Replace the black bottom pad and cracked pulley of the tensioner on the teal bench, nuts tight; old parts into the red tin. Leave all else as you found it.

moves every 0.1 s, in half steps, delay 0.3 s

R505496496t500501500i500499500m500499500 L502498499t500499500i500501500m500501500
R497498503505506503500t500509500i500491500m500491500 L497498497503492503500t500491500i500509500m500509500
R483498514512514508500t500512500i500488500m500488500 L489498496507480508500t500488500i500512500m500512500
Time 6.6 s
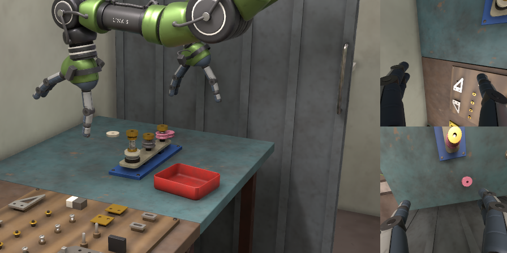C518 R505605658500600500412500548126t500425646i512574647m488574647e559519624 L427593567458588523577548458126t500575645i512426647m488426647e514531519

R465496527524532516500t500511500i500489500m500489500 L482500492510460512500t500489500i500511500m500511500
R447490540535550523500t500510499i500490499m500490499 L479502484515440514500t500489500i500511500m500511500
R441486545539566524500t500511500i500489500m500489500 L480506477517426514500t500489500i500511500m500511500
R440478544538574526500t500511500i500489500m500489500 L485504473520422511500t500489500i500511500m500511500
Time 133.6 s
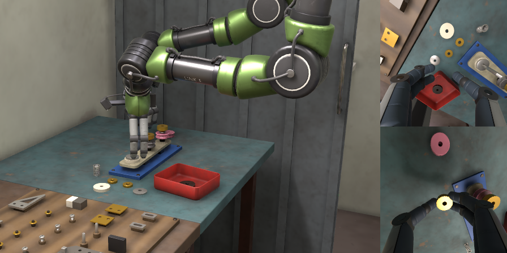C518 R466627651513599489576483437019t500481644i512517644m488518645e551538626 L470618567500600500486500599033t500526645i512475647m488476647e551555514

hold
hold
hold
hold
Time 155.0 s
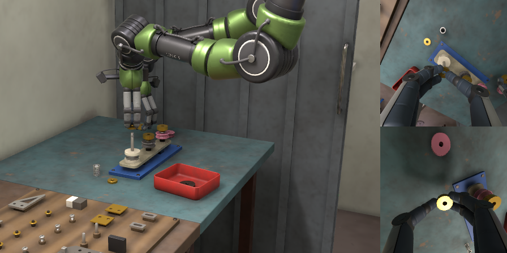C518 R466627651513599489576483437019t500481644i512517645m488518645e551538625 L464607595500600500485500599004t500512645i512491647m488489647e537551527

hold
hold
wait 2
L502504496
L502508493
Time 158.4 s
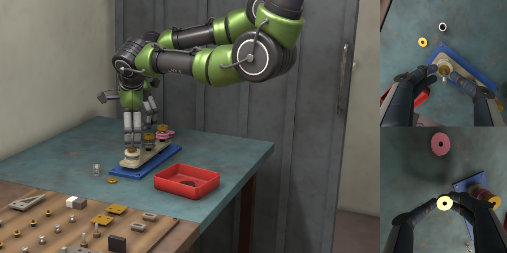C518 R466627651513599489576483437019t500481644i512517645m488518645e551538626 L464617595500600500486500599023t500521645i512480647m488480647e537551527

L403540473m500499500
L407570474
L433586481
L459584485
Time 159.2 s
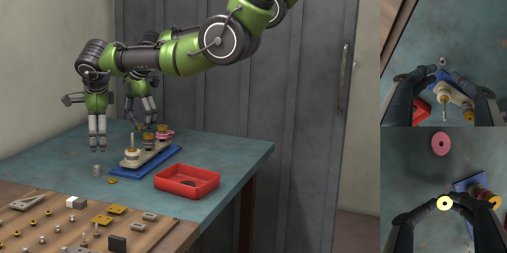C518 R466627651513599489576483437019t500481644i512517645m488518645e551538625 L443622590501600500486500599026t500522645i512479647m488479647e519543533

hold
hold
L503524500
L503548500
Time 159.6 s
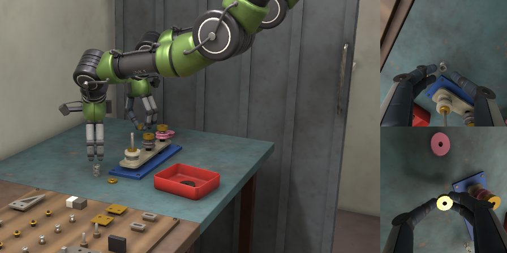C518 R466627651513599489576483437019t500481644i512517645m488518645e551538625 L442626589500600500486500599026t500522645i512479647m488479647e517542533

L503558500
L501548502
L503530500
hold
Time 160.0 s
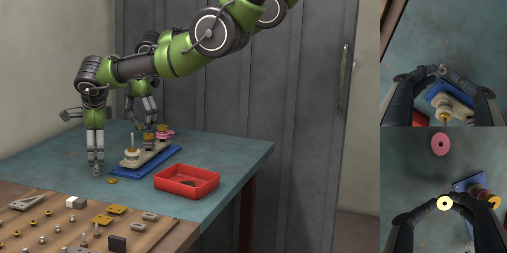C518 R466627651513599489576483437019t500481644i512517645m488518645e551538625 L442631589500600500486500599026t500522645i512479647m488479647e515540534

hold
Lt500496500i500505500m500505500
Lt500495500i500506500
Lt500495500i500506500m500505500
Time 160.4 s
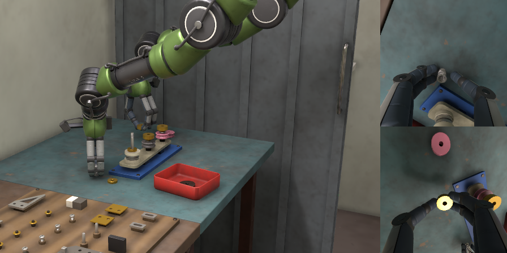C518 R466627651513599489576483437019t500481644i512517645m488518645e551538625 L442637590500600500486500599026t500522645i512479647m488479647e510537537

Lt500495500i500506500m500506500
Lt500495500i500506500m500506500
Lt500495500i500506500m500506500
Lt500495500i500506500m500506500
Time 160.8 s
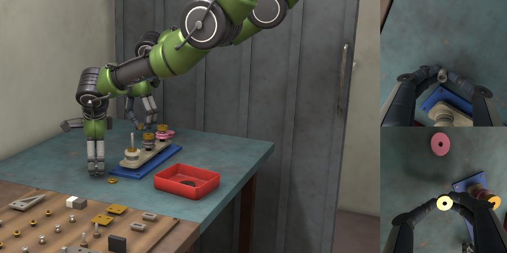C518 R466627651513599489576483437019t500481644i512517645m488518645e551538625 L442637590500600500486500599015t500517645i512485647m488484647e511537537

Lt500498499i500502499m500502499
Lt500495498i500504498m500504498
Lt500493496i500505497m500505497
Lt500493497
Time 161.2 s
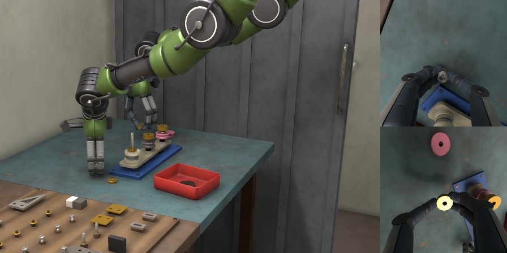C518 R466627651513599489576483437019t500481644i512517645m488518645e551538625 L442636590500600500486500599007t500514646i512490648m488489648e511537537

Li500506498m500506498
hold
hold
hold
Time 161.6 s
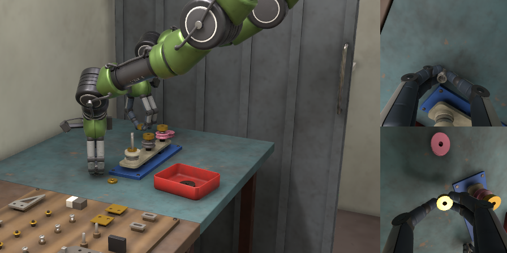C518 R466627651513599489576483437019t500481644i512517645m488518645e551538625 L442637590500600500486500599006t500513645i512490647m488489647e511537537

hold
L504494499
hold
hold
hold
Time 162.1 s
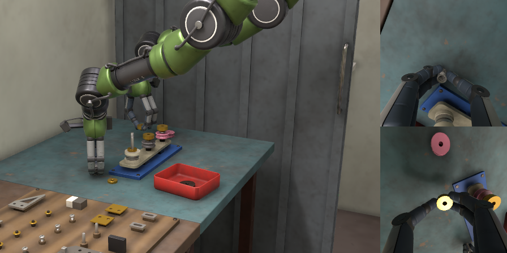C518 R466627651513599489576483437019t500481644i512517645m488518645e551538625 L442637590500600500486500599006t500513645i512490647m488489647e511537537

hold
L504468499
L507436499
L518404503500502500500
L532388507
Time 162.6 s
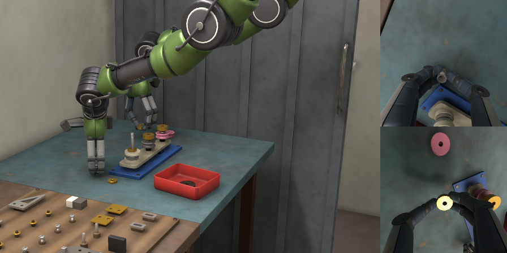C518 R466627651513599489576483437019t500481644i512517645m488518645e551538625 L442636590500600500486500599006t500513645i512490647m488489647e511537537

L550384512
L567390516
L582408522
L590430525
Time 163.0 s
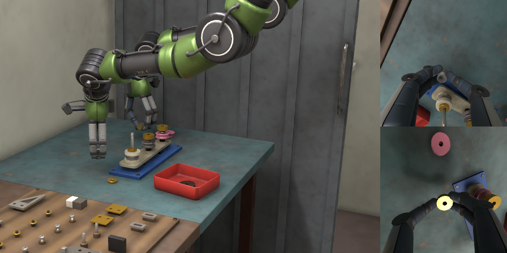C518 R466627651513599489576483437019t500481644i512517645m488518645e551538625 L444623590500600500486500599006t500513645i512490647m488489647e520543532

L580466523
L562498518
L538512510
hold
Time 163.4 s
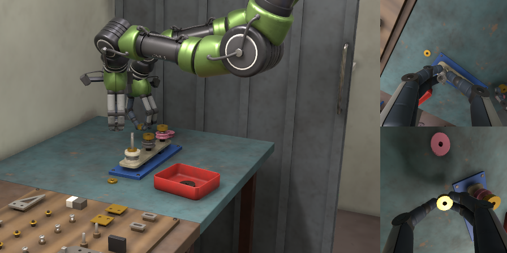C518 R466627651513599489576483437019t500481644i512517645m488518645e551538626 L456607594500600500486500599006t500513645i512490647m488489647e532549529

hold
hold
hold
hold
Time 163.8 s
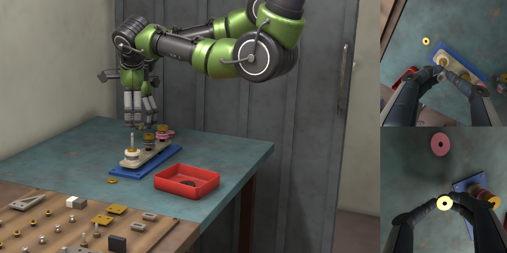C518 R466627651513599489576483437019t500481644i512517645m488518645e551538626 L464607596500600500486500599006t500513645i512490647m488489647e537551527

hold
hold
L500500500
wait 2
L502498499
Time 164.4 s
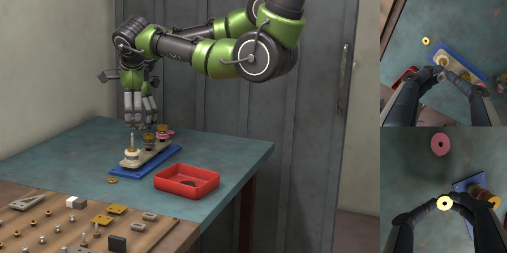C518 R466627651513599489576483437019t500481644i512517645m488518645e551538626 L464607596500600500486500599006t500513645i512490647m488489647e537551527

Rt500527487i500478490
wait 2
L500504497
L497508497
L499512498
L500512500
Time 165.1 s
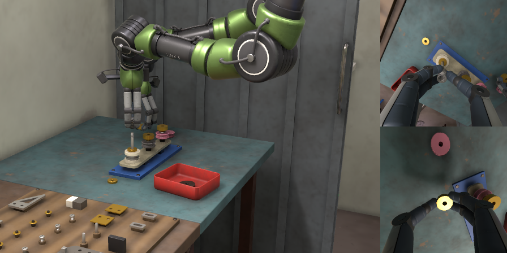C518 R466627651513599489576483437019t500481644i512517645m488518645e551538626 L464607596500600500486500599006t500513645i512490647m488489647e537551528

L502512499
L502512499
L503510497
hold
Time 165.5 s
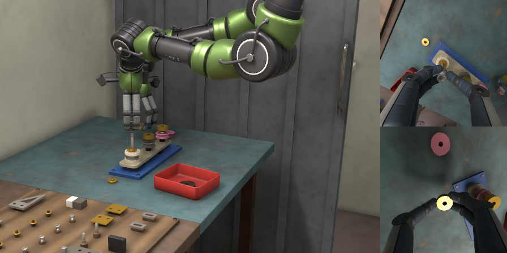C518 R466627651513599489576483437019t500481644i512517645m488518645e551538626 L463609596500600500486500599006t500513645i512490647m488489647e536551528

hold
hold
hold
L503522500
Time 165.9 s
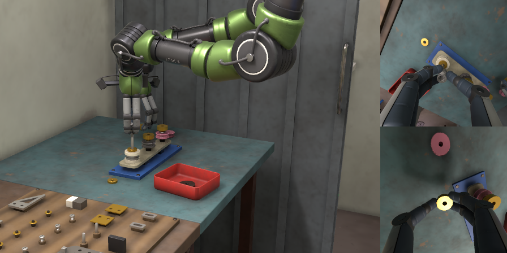C518 R466627651513599489576483437019t500481644i512517645m488518645e551538626 L464611596500600500486500599006t500513645i512490647m488489647e536551528

L503546500
L502554499
L502544499t500496499i500505498m500505498
L502526499t500499499i500502499m500502499
L502512499t500501500i500499500m500499500
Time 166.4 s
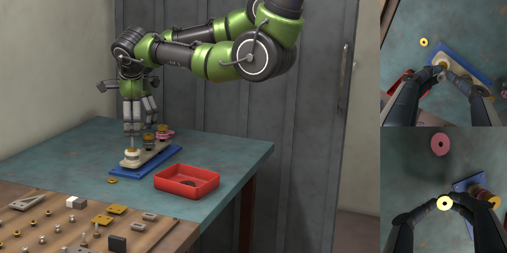C518 R466627651513599489576483437019t500481644i512517645m488518645e551538626 L464614596500600500486500599006t500513645i512490647m488489647e536551528

Lt500502500i500497500m500497500
Lt500503500i500496500m500496500
Lt500504500i500496500m500496500
Lt500507500i500491500m500492500
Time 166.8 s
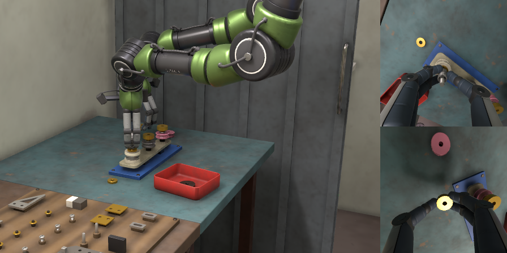C518 R466627651513599489576483437019t500481644i512517645m488518645e551538626 L464620596500600500486500599008t500514645i512489647m488488647e535550528

Lt500505500m500494500
hold
hold
Lt500501500
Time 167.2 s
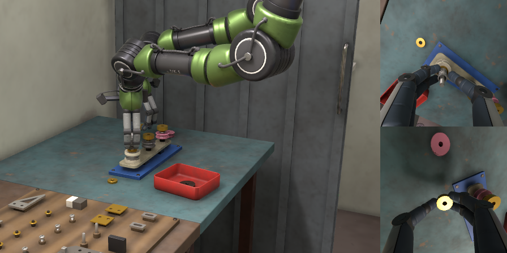C518 R466627651513599489576483437019t500481644i512517645m488518645e551538626 L463620596500600500486500599018t500519645i512484647m488483647e535550528

hold
hold
L503466500
L502434499
L497418490
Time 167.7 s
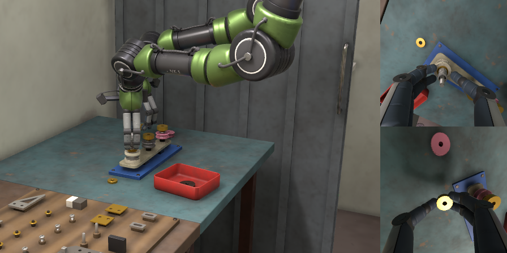C518 R466627651513599489576483437019t500481644i512517645m488518645e551538626 L463620596500600500486500599026t500522645i512479647m488479647e535550528

L491432474i500501499m500501499
L476472447t500497499i500504499m500504499
L462516425t500498500i500502500m500501500
L455562417t500498500i500502500m500502500
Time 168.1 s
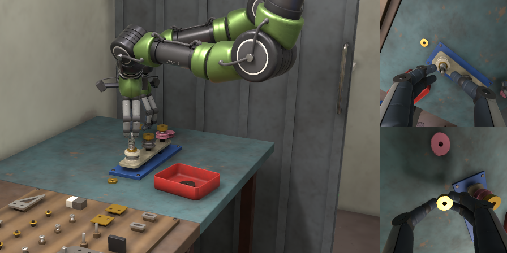C518 R466627651513599489576483437019t500481644i512517645m488518645e551538626 L463611595500600500486500599026t500522645i512479647m488479647e536551528

L458592423t500500501i500499500m500499500
L470604444
L484598463
L496566483
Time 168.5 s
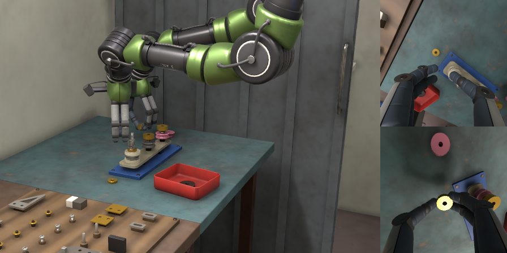C518 R466627651513599489576483437019t500481644i512517645m488518645e551538626 L457614584500600500486500599022t500520645i512481647m488481646e535551525

L500532494
L502508499
hold
hold
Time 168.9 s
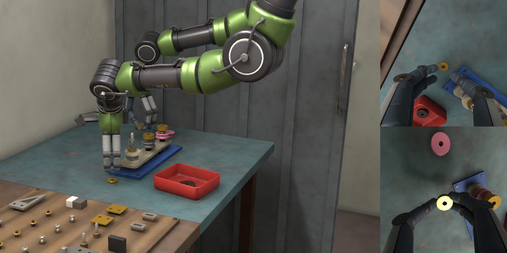C518 R466627651513599489576483437019t500481644i512517645m488518645e551538626 L453629578500600500486500599023t500521646i512480646m488480646e531550524

L502516499
L503530500
L503536500
L503528500
L502516499
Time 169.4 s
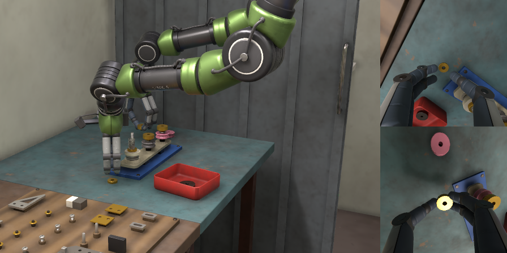C518 R466627651513599489576483437019t500481644i512517645m488518645e551538626 L453631578500600500486500599023t500521646i512480646m488480646e530549525

hold
hold
L503500500t500495499i500504500m500504500
Lt500494499
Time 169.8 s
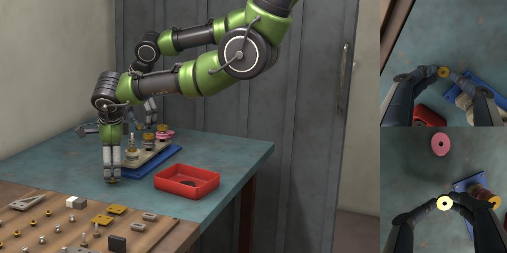C518 R466627651513599489576483437019t500481644i512517645m488518645e551538626 L453636578500600500486500599023t500521646i512480646m488480646e529549525

Lt500494500i500505500m500504500
Lt500496500i500505500m500504500
Lt500496500i500505500m500504500
Lt500495500i500505500m500504500
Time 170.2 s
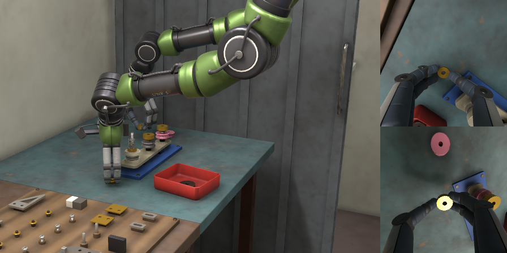C518 R466627651513599489576483437019t500481644i512517645m488518645e551538625 L453637578500600500486500599017t500517645i512482646m488483646e528549525

Lt500495500i500505500m500504500
Lt500495500i500501500m500500501
Lt500498500i500499500m500499500
Lt500490495i500509496m500509496
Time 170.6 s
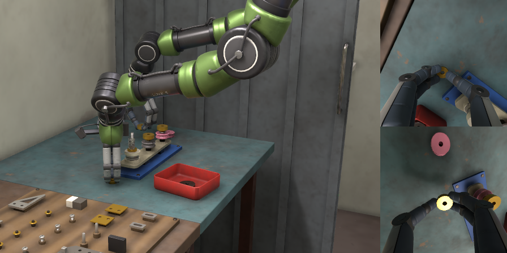C518 R466627651513599489576483437019t500481644i512517645m488518645e551538626 L453636578500600500486500599008t500512645i512487647m488487647e528549525

Lt500480488i500519492m500518492
Lt500472481i500526487m500525487
hold
hold
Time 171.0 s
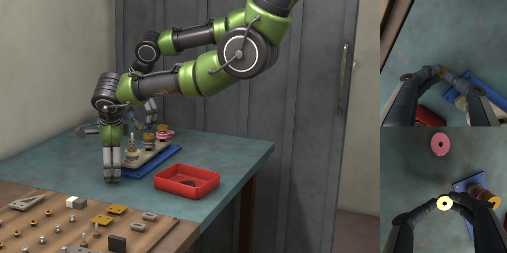C518 R466627651513599489576483437019t500481644i512517645m488518645e551538626 L453636578500600500486500599005t500509645i512488647m488487647e528549525

L503470500
L504438502
L508402512
L514384522
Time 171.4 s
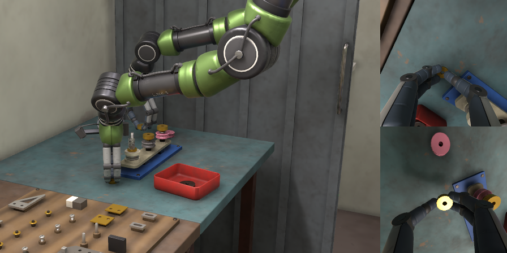C518 R466627651513599489576483437019t500481644i512517645m488518645e551538626 L453636578500600500486500599004t500509645i512488647m488487647e529549525

L525380539
L534386552
L542406567
L544428573
